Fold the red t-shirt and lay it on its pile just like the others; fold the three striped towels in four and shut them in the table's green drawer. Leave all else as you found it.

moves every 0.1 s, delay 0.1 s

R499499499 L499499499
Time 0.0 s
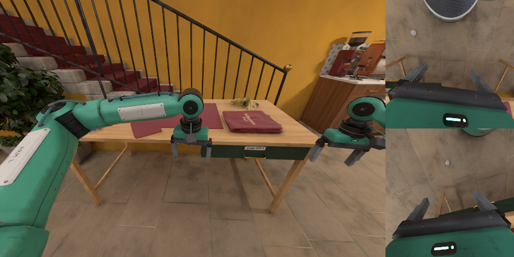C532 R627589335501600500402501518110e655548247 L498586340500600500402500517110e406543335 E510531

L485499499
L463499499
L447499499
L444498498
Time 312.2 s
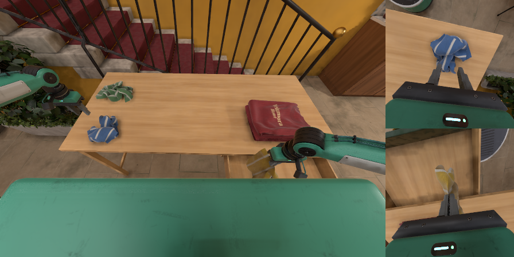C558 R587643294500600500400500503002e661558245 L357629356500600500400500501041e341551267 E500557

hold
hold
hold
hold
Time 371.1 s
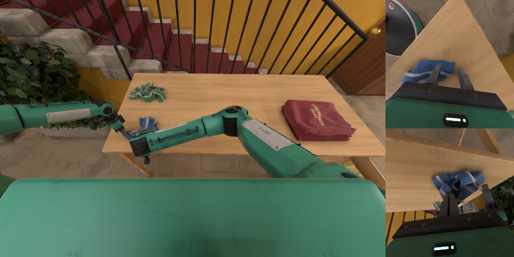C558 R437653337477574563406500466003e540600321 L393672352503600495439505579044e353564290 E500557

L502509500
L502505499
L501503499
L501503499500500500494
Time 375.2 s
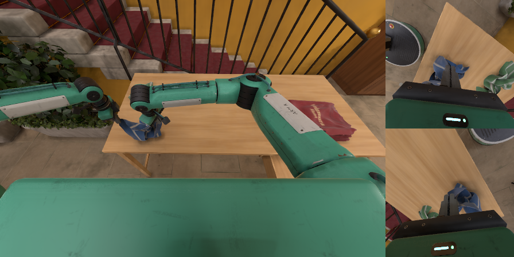C558 R458628343503597524454523414003e550572333 L405632347500600508469492595002e345550276 E500557

R524469503493487494500 L514463497504508501500e500487498
R525470502493488495500e516479504 L515464496503508501500
R525471499495491497500 L518468494501507501500
R524474495498494498500 L521473493500504500500
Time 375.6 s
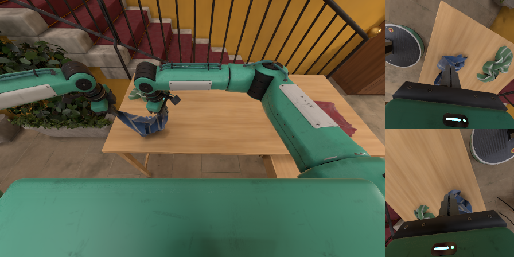C558 R469614345508599515473517405003e558563335 L411615346500599514481487597002e345544275 E500557

R524475493499495499500 L522475493500503500500
R525475492499495500500 L522475492500504501500
R525475492499495500500 L522475492500504501500
R525475493499495499500 L523475492499503500500
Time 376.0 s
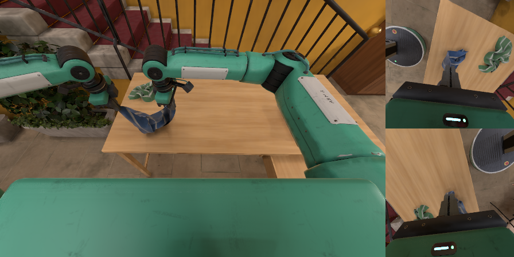C558 R480602342508599514482515403003e570556335 L421602342500599514488486598002e347539280 E500557

R524475493499495499500e524467497 L522475493499503500500
R525475492499495500500 L522475493500503501500
R525474492499496500500e523478495 L522475492500503501500
R525475493499496500500e523475493 L523476492499504500500
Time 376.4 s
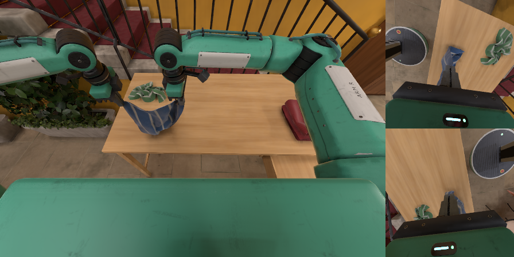C558 R490593340508599513489514402003e578547334 L429594340500599513492487599002e350535284 E500557

R525474493499495500500e524473491 L522475493500504500500
R524475492499495500500 L521475492500503501500
R524474492499495499500e522484491 L522474492500503501500
R525475493499495500500e523475487 L523476493499503500500
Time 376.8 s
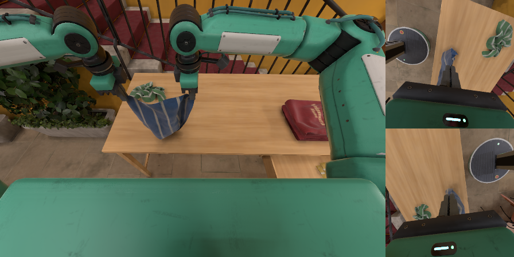C558 R501581337507599513497513401003e591535329 L439581337500599513498487599002e356527291 E500557

R524479491e526477486 L522480491
R522483488500499502500e523489488 L520484488500501500500
R521485487500500502500e523498490 L519485487
R521485488500500502500e523498489 L520485488
